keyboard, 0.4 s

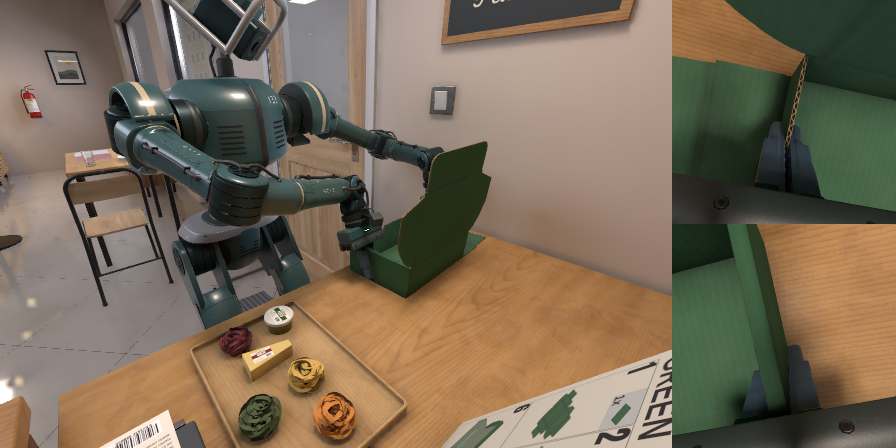R 77 414 657, 25 93 -27, -74 0 -68, 9. L 300 380 801, 21 95 -23, -74 1 -67, 2. Base. Camera 1235, -1 40 92, 100 2 0

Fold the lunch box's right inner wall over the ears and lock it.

R> f2 s1 x2 L> x2
